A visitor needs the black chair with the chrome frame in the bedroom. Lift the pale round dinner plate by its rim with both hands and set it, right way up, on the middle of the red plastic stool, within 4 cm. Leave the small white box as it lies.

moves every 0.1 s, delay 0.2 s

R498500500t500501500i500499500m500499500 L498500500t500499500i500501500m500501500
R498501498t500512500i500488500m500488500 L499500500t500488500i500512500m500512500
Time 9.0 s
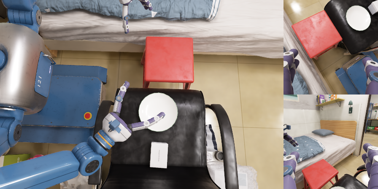C576 R500652286568508573573498432126t500425646i512574647m488574647e393599227 L495680380528591468441490420126t500575645i512426647m488426647e399598409

R499503498501501502500 L501502499499500501500i500512500m500512500
R501508497501502505500t500511499i500489499m500489499 L506505496498499503500t500489500i500511500m500511500
R502513497502503508500t500507499i500490499m500490499 L510508493497499504500t500493499i500511499m500511499
R503520495504505511500t500506500i500489500m500489500 L516512488496499505500t500494500i500511500m500511500
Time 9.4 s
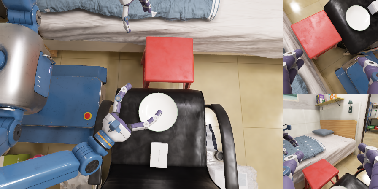C576 R500653286568509572573499431109t500436646i512562647m488562647e393599227 L495681379527591467441489420110t500564646i512437647m488437647e400598408

R503526493505506514500t500506500i500488500m500488500 L521516484494498507500t500494500i500511500m500511500
R504530492505506517500t500506500i500488500m500488500 L524519480493498508500t500494500i500512500m500512500
R504532492504506517500t500507500i500488500m500488500 L523520478494498507500t500493500i500512500m500512500
R503532492504507516500t500508500i500488500m500488500 L521520478494498506500t500492500i500512500m500512500
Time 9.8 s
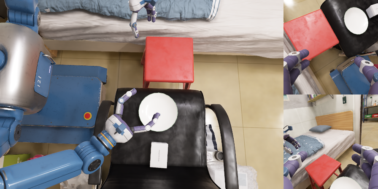C576 R502663284571517568567516427089t500444646i512550647m488550647e397600227 L503687373519591462444478420090t500557646i512449647m488449647e412599401

R502532492505507516500t500509500i500488500m500488500 L520520477494498506500t500491500i500512500m500512500
R502533492505507517500t500509500i500488500m500488500 L519521476494498507500t500491500i500512500m500512500
R502532492505506517500t500509500i500488500m500488500 L518521475494498507500t500491500i500512500m500512500
R501533492505507517500t500509500i500495500m500495500 L517521474494498506500t500491500i500505500m500505500
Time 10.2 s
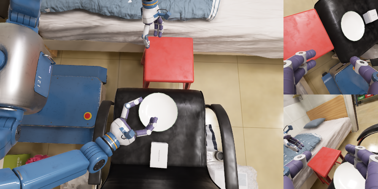C576 R504677281571529564553536424066t500453646i512536647m488536647e403602227 L512696363510589455449466421067t500547646i512464647m488464647e428606391

R501533492505507517500t500511500i500495500m500495500 L516521475494498505500t500489500i500505500m500505500
R501534492505507517500t500512500 L514522474494498506500t500488500i500503500m500503500
R501533492504506516500t500501500i500498500m500498500 L512522473495499506500t500499500i500502500m500502500
R501533493504506516500t500507498i500493498m500493498 L511522472495499506500t500493498i500507498m500507498
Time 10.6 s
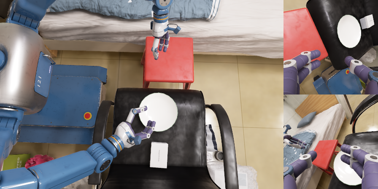C576 R505692277568542560535554423046t500465646i512527647m488527647e410605227 L520705352503586448455455423047t500536646i512472647m488472647e441616383

R500533492505507517500t500505500i500499500m500499500 L510523472495498506500t500495500i500501500m500501500
R500533493505507517500t500509498i500496499m500496499 L508523472495498506500t500491498i500505499m500505499
R500532493504506516500t500513497i500492498m500492498 L506522471494498505500t500486497i500509498m500509498
R499533494504506517500t500500501i500502501m500502501 L504523470494498506500t500499500i500498500m500498500
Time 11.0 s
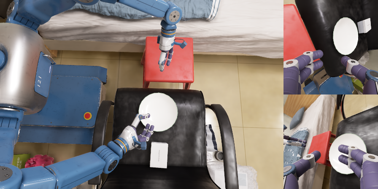C576 R506706274562553558514565425034t500472645i512523646m488523646e418609228 L525715340496582443461446425035t500528645i512476646m488476646e450629376

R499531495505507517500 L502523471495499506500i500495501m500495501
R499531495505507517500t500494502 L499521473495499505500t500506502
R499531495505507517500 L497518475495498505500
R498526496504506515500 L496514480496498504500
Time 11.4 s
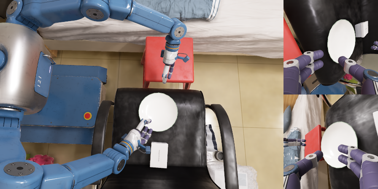C576 R506722272551564557487571431033t500474646i512524647m488524647e428616230 L527726326489576437468437429033t500525645i512475646m488475646e458646369

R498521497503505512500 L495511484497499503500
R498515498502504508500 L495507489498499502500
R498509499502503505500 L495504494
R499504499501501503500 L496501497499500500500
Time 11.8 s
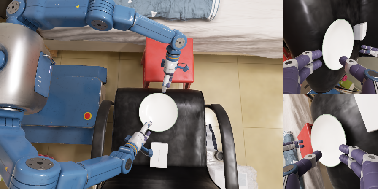C576 R505731271544570557471571436035t500473646i512525647m488525647e433621232 L527731320486573433473432431035t500526645i512474646m488474646e459652366

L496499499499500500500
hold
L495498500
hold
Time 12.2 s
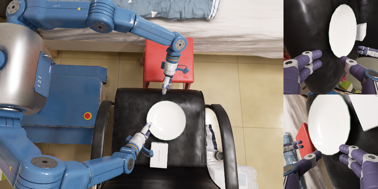C576 R505733270542570557467571437035t500473645i512525647m488525647e435623232 L527732318485572433474431432035t500526645i512474646m488474646e459655366

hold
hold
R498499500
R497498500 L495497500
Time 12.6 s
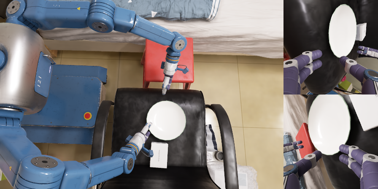C576 R505733270542570557467571437035t500473646i512525647m488525647e435623232 L527732318486572433474431432035t500526645i512474646m488474646e459655366

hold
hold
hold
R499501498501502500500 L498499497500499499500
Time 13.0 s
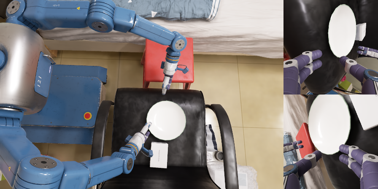C576 R505733270542570557467571437035t500473645i512525647m488525647e434622232 L527732318486572433474431432035t500526645i512474646m488474646e459654366

R499503496501505501500 L502498493500499498500
R500506494501507501500 L506498488500498496500
R501508494502509501500 L508499486500497495500
R501509494502510501500 L507500485500496495500
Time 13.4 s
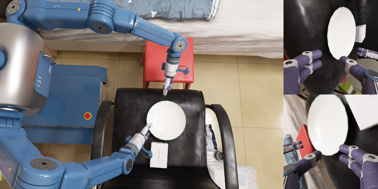C576 R505734269544570556464571439035t500473646i512525647m488525647e434623231 L529732316487573433473432432035t500526645i512474646m488474646e459655365

R500511494502511501500t500505500i500494500m500494500 L506503484499496495500t500495500i500505500m500505500
R501511495502510501500 L505507485499496494500
R501511497503510501500t500505500i500494500m500494500 L503512487500495494500
R502512500503511501500t500505500i500494500m500494500 L502517489500495494500t500495500i500505500m500505500
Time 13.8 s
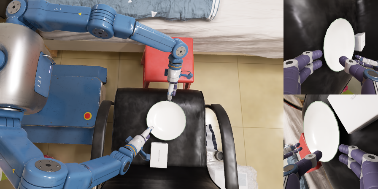C576 R507739266551569551454572448028t500476645i512522647m488522647e436626230 L535734309497573432472434430029t500523645i512477646m488477646e459659361

R503511502502511501500t500505500i500494500m500494500 L501518490500496494500t500496500i500505500m500505500
R503510503501508501500t500505500i500494500m500494500 L499516492500497495500t500495500
R503509504501506500500t500505500i500494500m500494500 L496512493500498497500t500495500i500505500m500505500
R503508504t500505500i500494500m500494500 L494507494500499498500t500496500i500505500m500505500
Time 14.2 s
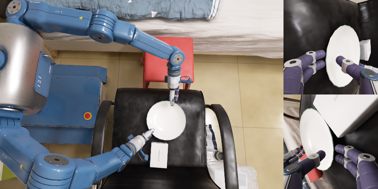C576 R508743267556569546446573457017t500481645i512516647m488516647e439628233 L537741305506573432471436428020t500519645i512482646m488482646e459662359

R503506504t500505500i500494500m500494500 L493504495t500496500i500505500m500505500
R502503503t500505500i500494499m500494499 L492502497t500496500i500505500m500505500
R502501503500500500500t500505500i500494499m500494499 L492501498t500496500i500505500m500505500
Rt500501499i500498499m500498499 L493500499t500496500i500505500m500505500
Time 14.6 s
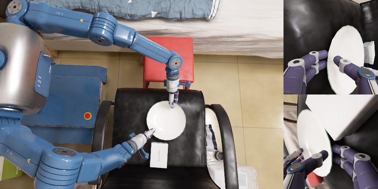C576 R510747268558568545445573460005t500487646i512509647m488509647e443631237 L537745302509573432471437428009t500514645i512487647m488487647e459664357

R499500501t500505497i500495498m500496498 Lt500496500i500500499m500505500
Rt500509495i500492496m500493496 L494498500499500500500t500496500i500500499m500505500
Rt500511495i500491496m500492496 Lt500499500i500502500m500501500
Ri500490496 Lt500496498i500507499m500504498
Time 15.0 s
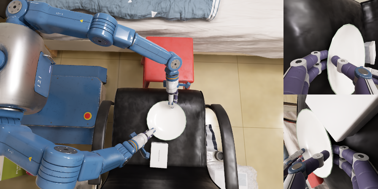C576 R511747269558568545445573460000t500490644i512507646m488506646e443631239 L537746302509573432471437428001t500509646i512489646m488492647e459664357

Ri500491496 Lt500492496i500510497m500508496
Lt500488494i500512495m500510495
hold
L494496500
